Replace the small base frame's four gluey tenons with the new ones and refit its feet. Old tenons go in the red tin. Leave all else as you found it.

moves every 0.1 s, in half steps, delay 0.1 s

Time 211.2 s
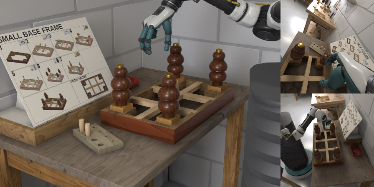C520 R515582580499600500417500445057t515511624i524583626m506583625r490540566l479539560e607562585

R513500420499464499500
R515500418500464500500
R518502416500462500500
R517504419499464499500
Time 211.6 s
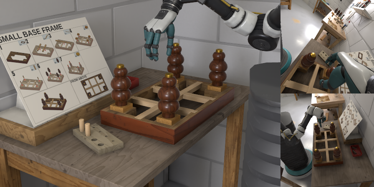C520 R517582566500600500432500426057t515511624i524583626m506583625r490540566l479539560e602569579

R516504426499468499500
R514504441500474500500
R512508457500482500500
R507506472500490500500
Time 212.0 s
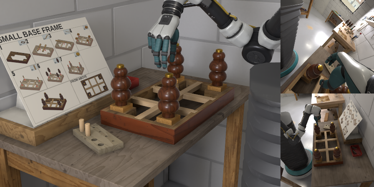C520 R521584549500600500455500411057t515511624i524583626m506583625r490540566l479539560e596578570

hold
hold
hold
R500498497
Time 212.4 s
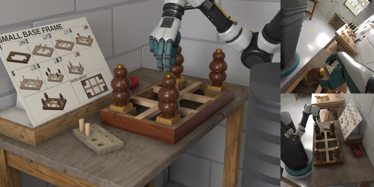C520 R522585545500600500459500409057t515511624i524583626m506583625r490540566l479539560e594581567

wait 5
R500498497
hold
hold
R500510497
R499524496
R499534496
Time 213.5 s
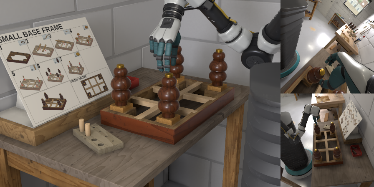C520 R522586545500600500459500409057t515511624i524583626m506583625r490540566l479539560e595581566

R500538497
R500536497
R500530497t500501500
R500518497t500505500i500498500m500498500l500500499
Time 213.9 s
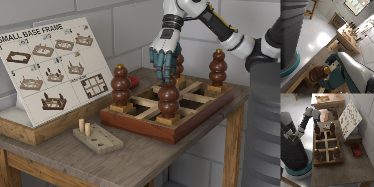C520 R522594545500600500459500409057t515511624i524583626m506583625r490540566l479539560e597585562

R500508497t500502500i500497500m500497500
Rt500505500
R500498497t500499500l501500500
Rt500504500i500495500m500495500
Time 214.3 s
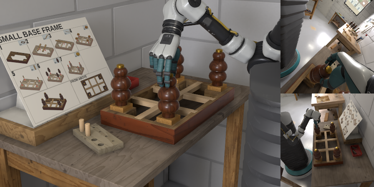C520 R522597545500600500459500409051t515515625i524580626m506581625r490540566l478539559e598587560

Rt500504500i500495500
Ri500495500m500495500
Rt500504500i500494500m501495500
Rt500499500i500497500m501495500
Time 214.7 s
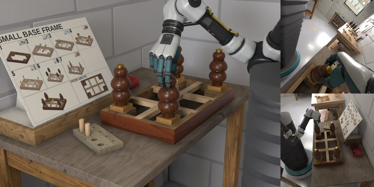C520 R522597545500600500459500409043t515517625i524575626m506575625r490540566l479539559e598587560

Rt500501500m500499500
Rt500507499i499497499m500498499
Rt501514498i499495499m500496499r500500497l500500498
Rt501516497i499493499m500494498
R500492497r500500497l501500497
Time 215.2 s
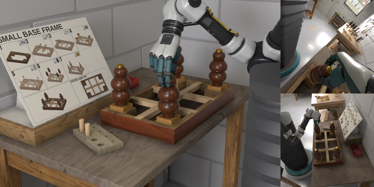C520 R522597545500600500459500409040t515518625i524574626m506574625r490540564l479539558e598587560

R500486497t501515497i499491498m499492498r500500497
R500478497l501501498
R500472497m500492498r500500497l500500498
R500464497
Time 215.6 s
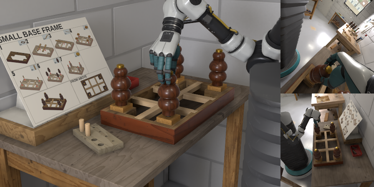C520 R522595545500600500459500409039t515519624i524573625m506573625r490540561l479540555e597586561

R500460497r500501497l500500498
R500462497
R501470499
R501482499r499501498l500501498
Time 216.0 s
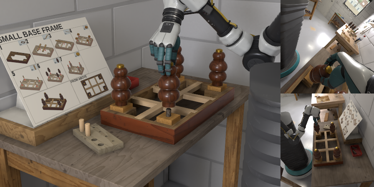C520 R522588545500600500459500409040t515519624i524573625m506573625r491541558l479540553e595583564

R500492497
hold
Rr500502499l500501499
R501496499500498500500
R509492513500496500500
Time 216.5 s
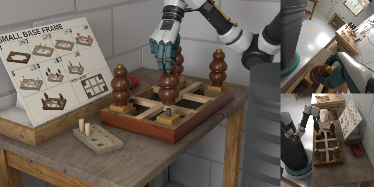C520 R522587545500600500459500409040t515519624i524573625m506573625r490542556l478541551e595582565

R517492530500492500500
R526502549500488500500
R533514562500484500500
R538524574500482500500
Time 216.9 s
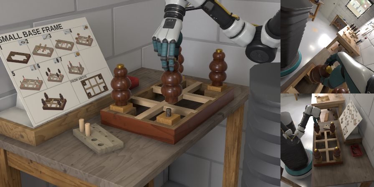C520 R525587551500600500464500407039t515519624i524573625m506573625r490543556l478541551e601575574

R539530578500480500500
R542536578500480500500
R541540577500480500500
R539542575501482499500
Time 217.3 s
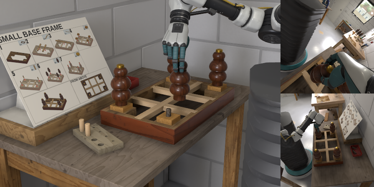C520 R533594568500600500478500403036t516520624i524572625m506572625r490543556l478541551e612562584

R535546571501482499500
R530550556501484499500
R521550540500488500500
R512544519
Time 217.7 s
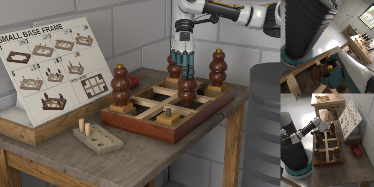C520 R541605583500600500490500400036t516521624i524572625m506572625r490543556l478541551e615560586

R504534504
R500522497
R500508497
R500500497
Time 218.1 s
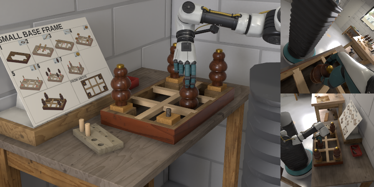C520 R542613586500600499493499400036t516521624i524572625m506572625r490543556l478541551e614565583

hold
R500496497
hold
R500496497t500510498i500495499m500495498
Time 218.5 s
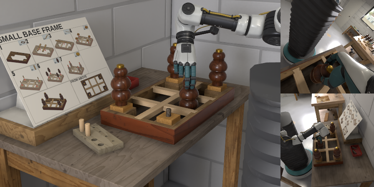C520 R542614586500600500493500400036t516521624i524572625m506572625r490543556l478541551e614565582

Rt500503500i500498500m500498500
Rt500499500i500501500m500501500
Rt500497500i500503500m500503500
Rt500496500i500505500m500505500
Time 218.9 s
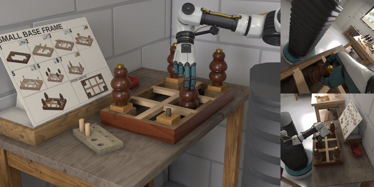C520 R542614586500600500493500400038t515519624i524573625m506572626r490543556l478541551e614565582

Rt500492500i499510500m500511500r500498504l500499504
Rt500491500m500509500r500499504l500499503
Rt500495500i500505500m500505500r500498507l501498505
Rt500499500r500499504l500500503
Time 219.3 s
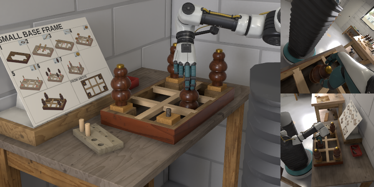C520 R542614586500600500493500400057t515511624i523582625m506583626r490542559l478541553e614565582

Rt500501500i500499500r500500503l500500503
R501496499t500501500r500500502l500500502
R501484499r500500502
R500468497t500506500i500494500m500494500r500499503l501499502
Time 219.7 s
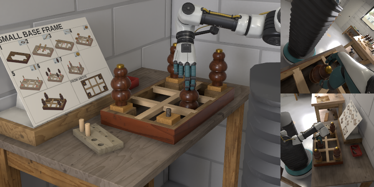C520 R543614586500600500493500400058t515510624i523583625m506583626r490541563l478540557e614565582

R500454497t500512500i500488500m500488500
R499450496500502500500t500512500i500489500m500488500
R492456483500512500500t500502500i500499500m500499500
R484468468500522500500t500507499i500497500m500497499r500500498l500500499
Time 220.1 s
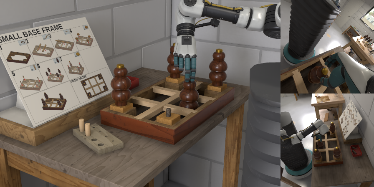C520 R542606586500600500492500400038t515520624i523572625m506573626r490540566l479539559e615560586

R479482454500530500500t500499500i500499500r500500499l500500501
R475492449500534500500t500505499i500495499m500494499l500500499
R475500447500538500500t500501500i500499500m500499500r500500501l500500501
R475504449501536501500t500504500i500498500m500499500l501500500
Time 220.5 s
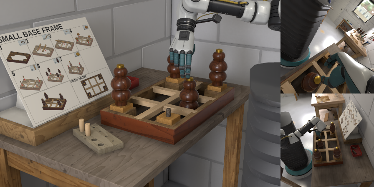C520 R538602578500600500472500404033t515523624i523570625m506570625r490540565l479539559e619555588

R475506449501536501500t500498501i500501501m500501501
R474506448499536501500t500504500i500498500m500498500r500500499
R475508447499536501500t500499500i500501500m500501500r499500500
R475508447500536500500m500501500r500500501
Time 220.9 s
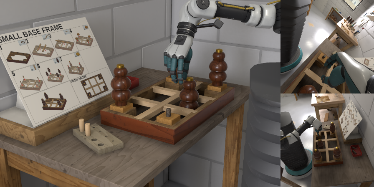C520 R533603567500600500448500415030t515524624i523569626m506569625r490540566l479539559e622559586

R474510448500536500500i500501500r500500501
R474512448500536500500
R474514448501536501500
R474514451501536501500
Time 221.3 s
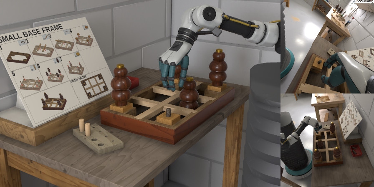C520 R528606557500600500427500432031t515524624i523570625m506570625r490540566l479539559e621575574

R478516455500532500500
R482518462501526499500
R486518473503520500500
R489518480501514501500
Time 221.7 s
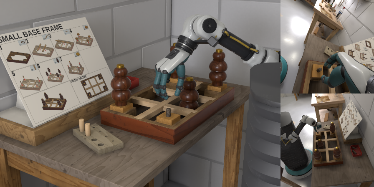C520 R524609548500600499414500449031t515524624i523570625m506570625r490540566l479539559e615593551

R495512488500506500500
hold
hold
hold
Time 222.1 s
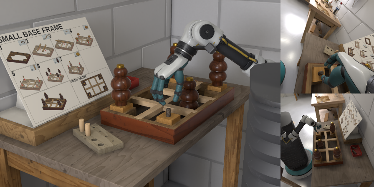C520 R522613545500600500410500456031t515524624i523570625m506570625r490540566l479539559e613597542

hold
hold
hold
R501512499
R501526499
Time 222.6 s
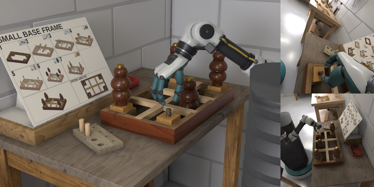C520 R522613545500600500410500456031t515524624i523570625m506570625r490540566l479539559e613597542

R499534499
R499532499
R500526497
R500516497
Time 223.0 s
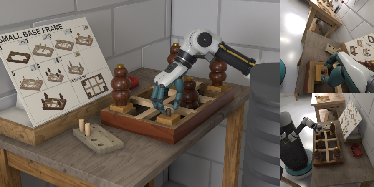C520 R522620545500600500410500456031t515524624i523570625m506570625r490540566l479539559e615598540

R499506499
hold
hold
Rt500505500i500495500m500495500
hold
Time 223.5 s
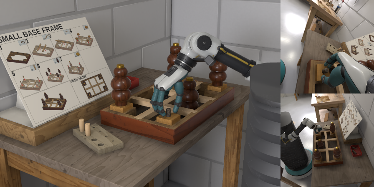C520 R522622545500600500410500456031t515524624i523570625m506570625r490540566l479539559e615598538

Ri500495500m500495500
Rt500504500i500495500m500495500
Ri500495500m500495500
Rt500503500i500495500m500495500
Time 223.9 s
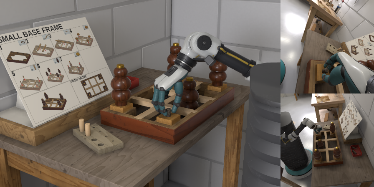C520 R522622545500600500410500456018t515530624i523563625m506563625r490540566l479539559e615598538

Rt500504500i500495500m500495500
R500498497i500495500m500495500
Rt500504500i500499500m500495500
Rt500502499i500498499m500499499
Rt500507498i499496498m500497498r500500498l500500499
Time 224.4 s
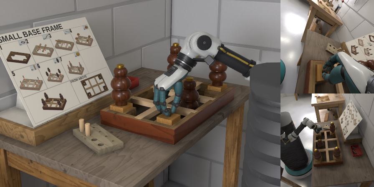C520 R522622545500600500410500456010t515533625i524558626m506557626r490540566l479539559e615598538

Rt501510497i499494498m500496498r500500497l500500497
Rm500496498r500500497
Ri499494498m500495498r500500497l501500497
R499496499500498500500r500500497
R499496499500486500500r500500497l501501498
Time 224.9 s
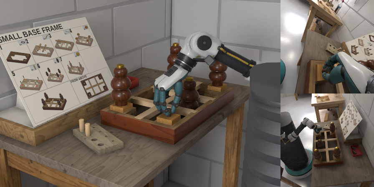C520 R522622545500600500410500456008t515534624i524558625m507557625r490540563l479539556e615598538

R499494499500470500500r500500497l500501498
R499494499500462500500
R500494497500462500500t500510497r500501497l500500498
R500494497500464500500
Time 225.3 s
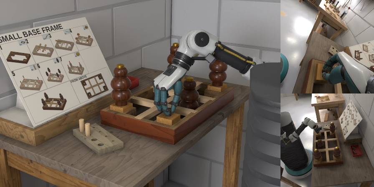C520 R522621545500600500419500441008t516534624i524557625m507556625r490540559l479540554e613596544

R500496497500462500500
R499496499500462500500m499496498r499501499l500501499
R499496499500462500500
R500496497500462500500
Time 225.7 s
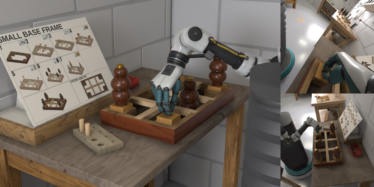C520 R522621545500600500439500421008t515534624i524557625m506557625r490541557l479540552e608595548

R500496497500468500500r500501499l500501499
R500496497500494500500
R500496497500522500500
R501494499500536500500
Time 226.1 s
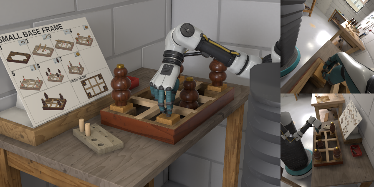C520 R522621545499600500455500411008t515534624i524557625m506556625r490542556l478541551e604594549

R501494499500538500500
R501496499500538500500
R500496497500538500500
R500496497500538500500
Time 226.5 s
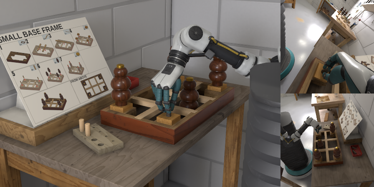C520 R522620545500600500433500426008t515534624i524557625m506556625r490542556l478542551e610595548

R500494497500538500500
R499496499501538499500
R499496499501534499500
R500496497500522500500
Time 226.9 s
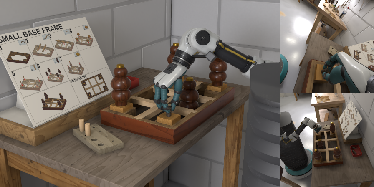C520 R522620545500600500415500448008t515534624i524557625m506556625r490542556l478542551e614597542

R500498497
hold
hold
R499496499503484500500
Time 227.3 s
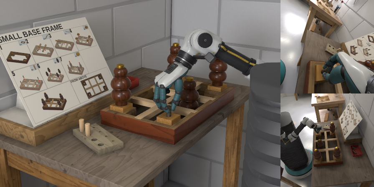C520 R522620545500600499410500457008t515534624i524557625m506556625r490542556l478542551e615598540

R499494499503470500500t502509497r500501499
R499492499500462500500
R499492499500462500500
R499492499500462500500t502510497
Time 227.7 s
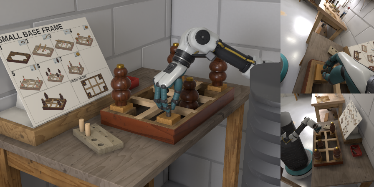C520 R522619545500600500419500441008t515534624i524557625m506556625r490543556l478542551e613596544

R500492497500462500500t502511497i498494498
R500492497499462499500i498493498m500496498
R499492499500462500500t502512497
R499492499500462500500
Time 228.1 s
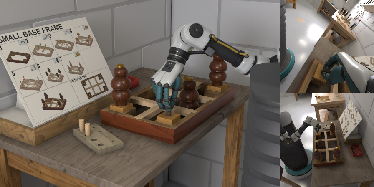C520 R522618545500600500439500421008t516534624i524558626m506556625r490543555l478542551e608594549

R500492497500468500500t501512496
R500490497500494500500i499492497m500495498
R500490497500522500500
R501492499500536500500t501512496
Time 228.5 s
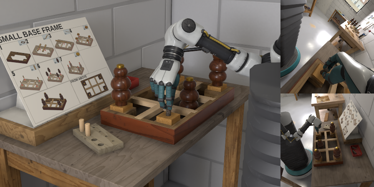C520 R522617545499600500455500411007t516535624i524558626m506556625r490543555l478542551e603593551

R500492497500538500500t501513496i498492497
R500492497500538500500
R500492497500538500500
R500492497500538500500
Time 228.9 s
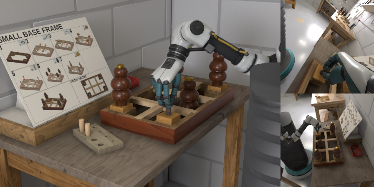C520 R522616545500600500433500426007t515535624i524557625m506556625r490543555l478542551e609594550

R500492497500538500500
R500492497500538500500
R500492497500536500500
R499492499500522500500
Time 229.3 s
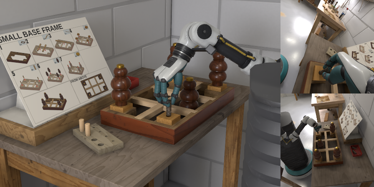C520 R522615545500600500415500448007t515535624i524557625m506556625r490543555l478542551e613596545

R499492499
hold
hold
hold
